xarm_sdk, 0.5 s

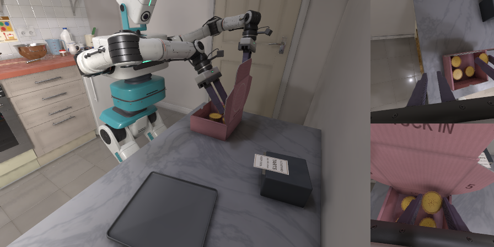R 533 26 918, 57 3 -82, 6 -100 0, 56. L 510 278 986, 10 -25 -96, 7 -96 26, 27. Base. Camera 811 -626 1242, -52 70 -50, 81 59 -1
right.set_servo_cartesian([533.0, 25.9, 917.9, 179.8, -35.0, 3.7])
right.set_gripper_position(369)
left.set_servo_cartesian([510.5, 277.6, 985.9, 164.8, -4.8, 5.2])
left.set_gripper_position(176)
base.move(0.0, 0.0, 0.0)

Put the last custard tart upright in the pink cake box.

right.set_servo_cartesian([533.1, 25.6, 877.0, 179.8, -35.0, 3.7])
right.set_gripper_position(366)
left.set_servo_cartesian([510.4, 277.8, 985.6, 164.8, -4.8, 5.2])
